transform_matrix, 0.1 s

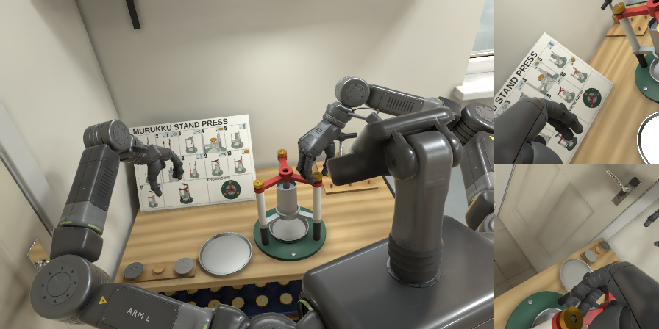R 436 -80 250, 0 0 -100, -6 100 0, 26, tips 15 27 124, 24 68 125, 6 66 125, -10 40 66, -22 39 59. L 568 286 271, 0 0 -100, -65 76 0, 59, tips 15 -10 124, 24 -84 125, 7 -84 125, -10 -41 66, -21 -39 60. Base. Camera -173 287 794, 78 -23 -58, -36 -93 -11
right matrix: -0.998 -0.060 -0.003 0.436 -0.060 0.998 -0.003 -0.080 0.003 -0.003 -1.000 0.250; gripper: 0.026; thumb: 0.015 0.027 0.124; index: 0.024 0.068 0.125; middle: 0.006 0.066 0.125; ring: -0.010 0.040 0.066; little: -0.022 0.039 0.059
left matrix: -0.760 -0.650 0.000 0.568 -0.650 0.760 -0.001 0.286 0.001 -0.001 -1.000 0.271; gripper: 0.059; thumb: 0.015 -0.010 0.124; index: 0.024 -0.084 0.125; middle: 0.007 -0.084 0.125; ring: -0.010 -0.041 0.066; little: -0.021 -0.039 0.060
base: 0.000 0.000 0.000

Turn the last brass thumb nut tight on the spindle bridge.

right matrix: -0.949 -0.316 -0.004 0.435 -0.316 0.949 0.004 -0.078 0.002 0.005 -1.000 0.249; gripper: 0.024; thumb: 0.015 0.029 0.124; index: 0.023 0.069 0.125; middle: 0.007 0.068 0.125
left matrix: -0.760 -0.650 0.001 0.568 -0.650 0.760 -0.003 0.288 0.001 -0.003 -1.000 0.271; thumb: 0.015 -0.009 0.124
